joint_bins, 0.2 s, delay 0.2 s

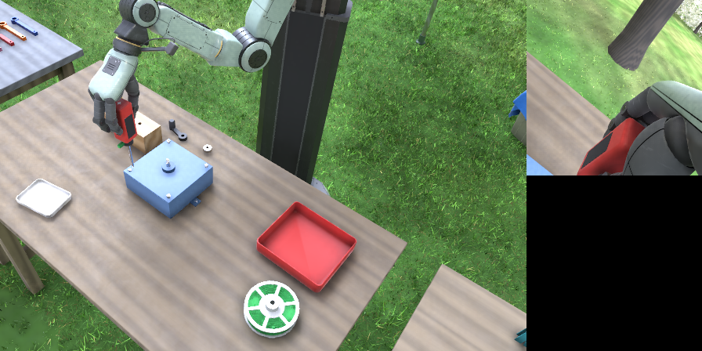R joints 47 19 109 18 -94 -21, 523 -352 257, 2 2 -100, 95 -32 1, 35, tips 18 28 148, 31 83 150, 8 83 150, -14 52 68. Torso joints 783. Camera 1288 113 1021, -67 -10 -74, -22 97 7

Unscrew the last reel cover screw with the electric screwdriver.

129 128 127 129 128 128 45 128 128 128 128 128 128 128 128 128 128 128 128 128
